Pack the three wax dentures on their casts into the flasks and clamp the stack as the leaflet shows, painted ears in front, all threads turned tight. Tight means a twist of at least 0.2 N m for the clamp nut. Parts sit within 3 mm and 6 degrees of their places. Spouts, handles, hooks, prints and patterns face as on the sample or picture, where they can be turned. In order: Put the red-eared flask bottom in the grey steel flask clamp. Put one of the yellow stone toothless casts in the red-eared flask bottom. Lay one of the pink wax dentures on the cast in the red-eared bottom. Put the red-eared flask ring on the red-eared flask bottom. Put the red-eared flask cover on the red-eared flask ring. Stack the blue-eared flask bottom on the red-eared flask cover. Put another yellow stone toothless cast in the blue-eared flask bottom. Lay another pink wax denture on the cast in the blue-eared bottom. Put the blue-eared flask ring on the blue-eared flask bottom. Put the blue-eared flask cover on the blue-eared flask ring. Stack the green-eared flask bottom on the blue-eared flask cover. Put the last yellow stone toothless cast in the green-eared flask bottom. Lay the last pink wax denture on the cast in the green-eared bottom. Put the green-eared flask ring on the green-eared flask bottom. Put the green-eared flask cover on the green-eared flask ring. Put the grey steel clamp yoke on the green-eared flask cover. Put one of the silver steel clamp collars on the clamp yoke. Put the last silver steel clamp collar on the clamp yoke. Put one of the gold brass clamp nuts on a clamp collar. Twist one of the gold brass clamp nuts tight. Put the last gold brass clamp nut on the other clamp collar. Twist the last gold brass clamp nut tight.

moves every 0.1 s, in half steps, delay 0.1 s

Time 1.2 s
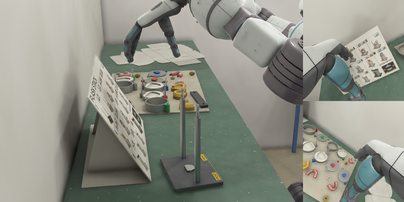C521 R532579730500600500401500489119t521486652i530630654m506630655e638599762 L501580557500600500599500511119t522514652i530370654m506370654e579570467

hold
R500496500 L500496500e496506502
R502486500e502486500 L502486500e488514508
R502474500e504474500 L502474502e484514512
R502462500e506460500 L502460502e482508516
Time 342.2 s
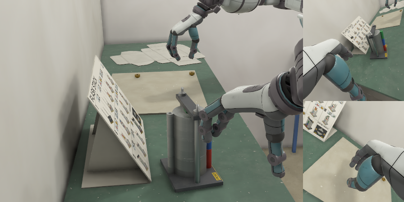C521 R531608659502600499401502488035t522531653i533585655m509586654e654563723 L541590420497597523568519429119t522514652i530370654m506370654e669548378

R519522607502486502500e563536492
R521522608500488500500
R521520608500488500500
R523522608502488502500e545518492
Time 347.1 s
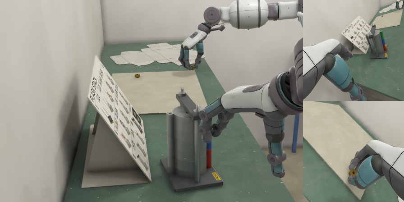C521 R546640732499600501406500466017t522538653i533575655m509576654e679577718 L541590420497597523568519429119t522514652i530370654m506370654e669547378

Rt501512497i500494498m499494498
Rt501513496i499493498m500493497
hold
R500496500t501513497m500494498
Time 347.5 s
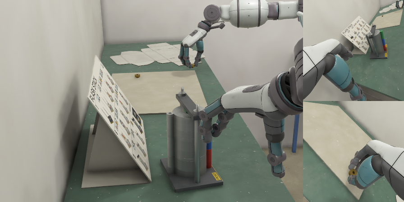C521 R546639732500600501406500466016t522539653i534575654m509576654e679578718 L541590420497597522568519429119t522514652i530370654m506370654e669548378

R500486500
R500474496
R498456476500498500500
R493442452500494500500t501510497i499494498m500495498e500500500
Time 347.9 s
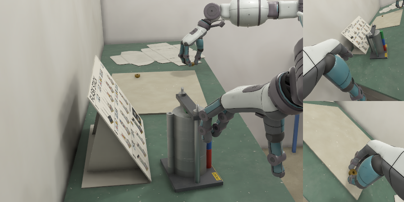C521 R546636731499600501406500466016t522539653i534575655m509576654e679577718 L541590420497597522568519429119t522514652i530370654m506370654e669548378

R491442427500490500500t500508498i499495499e496500500
R489450409500486498500e488496503
R486460399500482498500t501510497i499494498e482490506
R486468397498478500500t501512497e478490506
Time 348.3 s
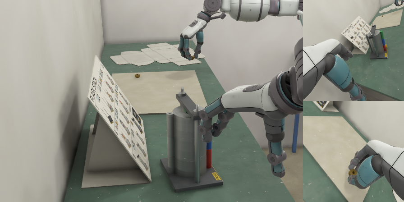C521 R545624717499600501408500460016t522539653i534575655m509576654e678577718 L541590420497597522568519429119t522514652i530370654m506370654e669547378

R486470395498474500500t501513496i499493497m499494497e471488507
R488474395498468500500e463486508
R488474395500466500500m500494498e459478510
R486472395498466500500e453474511
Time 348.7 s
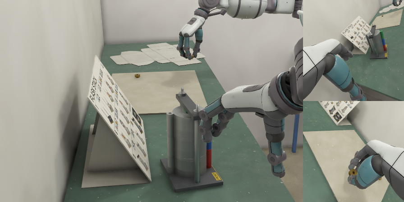C521 R542618695499600501417500444016t522539653i534574654m508575654e673574720 L542590420497597522568519429119t522514652i530370654m506370654e669547378

R488474395498466498500e445474509
R486468395498464500500e434472506
R486472395498464500500e434472506
R486472395498466500500
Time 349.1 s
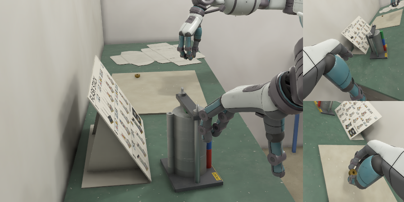C521 R539612673499600501434500425016t522539653i534575654m509576654e661569722 L541590420497597522568519429119t522514652i530370654m506370654e669548378

R488474395500466498500
R486470395500466500500
R486472395498466500500
R486472395498466500500
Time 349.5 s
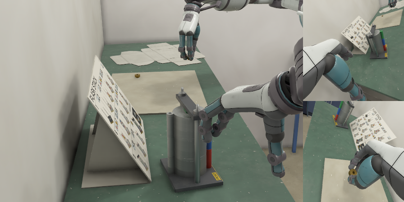C521 R536606650499600501455501411016t522539653i534575654m509576654e645560722 L541590420497597522568519429119t522514652i530370654m506370654e669548378

R486474395498466498500
R486474395498466500500t501511498i498494499m500495498e403446477 Le500502500
R486472395498464500500t501509498i498495499e403442471
R488470395500464500500t501511497i498494498e398448464
